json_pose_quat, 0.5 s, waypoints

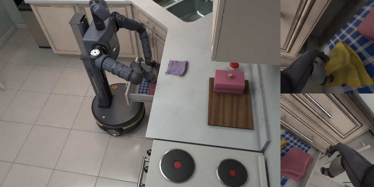R 405 -72 692, 7 0 -100, 100 1 7, 44, tips 15 17 125, 24 76 126, 6 76 125, -10 40 66, -22 40 59. L 434 250 469, 3 25 -97, -99 -11 -6, 53, tips 14 -13 124, 23 -81 125, 6 -81 125, -10 -41 66, -21 -39 60. Base. Camera 765 -1379 2196, -22 60 -77, 97 21 -11
{"right": {"position": [0.405, -0.072, 0.692], "rotation": [0.028, 0.705, 0.709, 0.025], "gripper": 0.044, "thumb": [0.015, 0.017, 0.125], "index": [0.024, 0.076, 0.126], "middle": [0.006, 0.076, 0.125], "ring": [-0.010, 0.040, 0.066], "little": [-0.022, 0.040, 0.059]}, "left": {"position": [0.434, 0.250, 0.469], "rotation": [0.102, -0.743, 0.658, 0.073], "gripper": 0.053, "thumb": [0.014, -0.013, 0.124], "index": [0.023, -0.081, 0.125], "middle": [0.006, -0.081, 0.125], "ring": [-0.010, -0.041, 0.066], "little": [-0.021, -0.039, 0.060]}, "base": [0.000, 0.000, 0.000]}

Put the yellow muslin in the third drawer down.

{"right": {"position": [0.405, -0.071, 0.692], "index": [0.024, 0.077, 0.126], "little": [-0.021, 0.040, 0.059]}, "left": {"position": [0.435, 0.250, 0.468], "rotation": [0.101, -0.743, 0.658, 0.074], "gripper": 0.075, "thumb": [0.017, 0.001, 0.124], "index": [0.024, -0.095, 0.125], "middle": [0.006, -0.092, 0.125]}}
